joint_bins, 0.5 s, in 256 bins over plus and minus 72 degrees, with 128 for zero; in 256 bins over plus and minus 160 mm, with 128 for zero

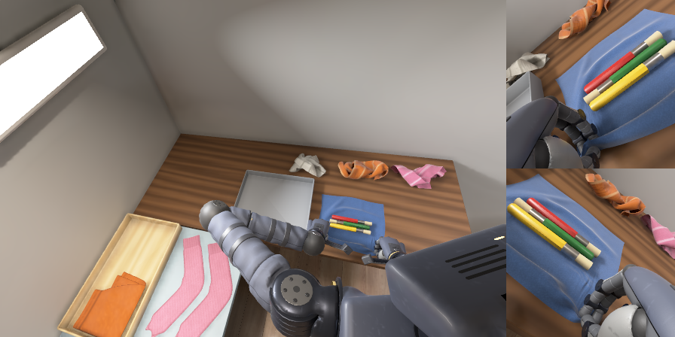R joints 36 30 -85 132 1 -101 88, 346 -42 12, 2 5 -100, 100 -2 2, 0, tips 17 47 118, 22 57 123, 6 57 122, -10 40 61, -21 39 55. L joints 73 55 -119 136 10 -68 100, 378 158 12, 1 -5 -100, -99 13 -2, 0, tips 16 -47 118, 23 -60 123, 6 -57 122, -10 -40 61, -21 -40 55. Torso joints 671. Base. Camera -27 213 972, 58 24 -78, 21 -97 -14

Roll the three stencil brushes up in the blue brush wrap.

127 128 127 127 127 129 128 0 128 130 128 128 125 128 128 126 128 128 129 126 127 129 125 127 128 128 128 127 128 128 0 128 126 128 128 130 128 128 130 128 128 127 126 128 128 126 128 128 128 128
